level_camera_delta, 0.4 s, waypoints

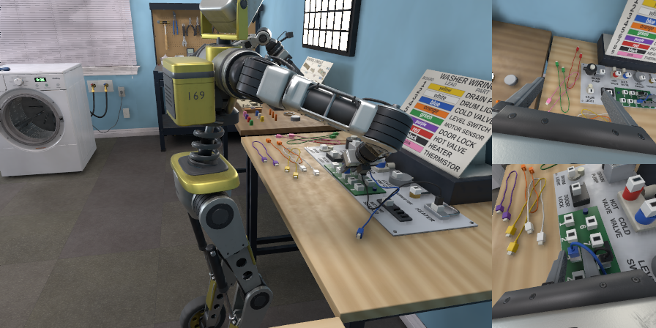R 353 466 1073, -13 69 71, 98 0 19, 28. L 219 202 1488, 71 70 6, 9 0 -100, 110. Base. Camera 515, 0 39 92, 100 0 0

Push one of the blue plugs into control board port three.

R503479483478500496501 L501500500 B500500500
